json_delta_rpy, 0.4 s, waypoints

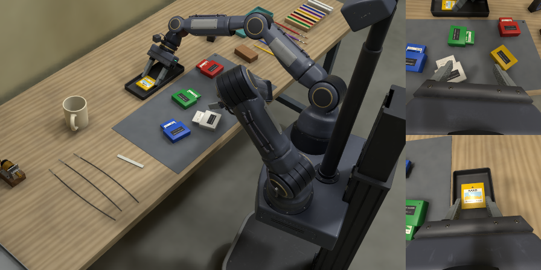R 704 -116 21, 18 68 -71, 97 -25 0, 56. L 397 -85 73, 66 -29 -69, -39 -92 1, 97. Base. Camera -41 1227 1340, 25 -64 -73, -91 -42 6

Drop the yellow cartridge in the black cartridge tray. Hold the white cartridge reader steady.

{"right": {"position": {"x": -0.2, "y": 0.1, "z": -1.2}, "grip": 0.65}, "left": {"position": {"x": -0.1, "y": -0.2, "z": 0.3}, "rotation": {"roll": 0.0, "pitch": 0.0, "yaw": -0.1}}, "base": {"forward": 0.1, "left": 0.0, "turn_left": 0.0}}
